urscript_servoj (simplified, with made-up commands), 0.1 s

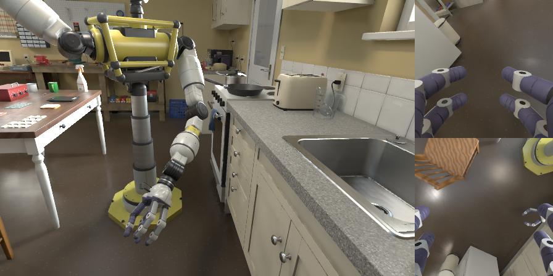R joints 19 137 -14 91 -45 98 80, 385 -813 1337, 0 0 -100, 0 100 0, 202, tips 29 -117 235, 29 116 235, -29 116 235, -29 -116 235. L joints 38 -9 -69 45 69 -12 18, 758 -345 488, 43 -76 -48, -85 -16 -50, 66, tips 29 46 234, 29 -46 234, -29 -46 235, -29 46 234. Torso joints 603. Camera 1513 -587 1246, -73 57 -38, 61 79 3
right: servoj([0.3337, 2.3925, -0.2485, 1.5889, -0.7906, 1.7173, 1.4002])
right: rq_move(0)
right: set_thumb([0.029, -0.117, 0.235])
right: set_index([0.029, 0.116, 0.235])
right: set_middle([-0.029, 0.116, 0.235])
right: set_ring([-0.029, -0.116, 0.235])
left: servoj([0.6560, -0.1486, -1.2040, 0.7783, 1.1972, -0.2094, 0.3059])
left: rq_move(171)
left: set_thumb([0.029, 0.046, 0.234])
left: set_index([0.029, -0.046, 0.234])
left: set_middle([-0.029, -0.046, 0.235])
left: set_ring([-0.029, 0.046, 0.234])
set_torso([0.603])

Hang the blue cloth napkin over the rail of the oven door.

right: servoj([0.3335, 2.3931, -0.2487, 1.5906, -0.7918, 1.7165, 1.4008])
left: servoj([0.5704, -0.1397, -1.1332, 0.8093, 1.1476, -0.1297, 0.1591])
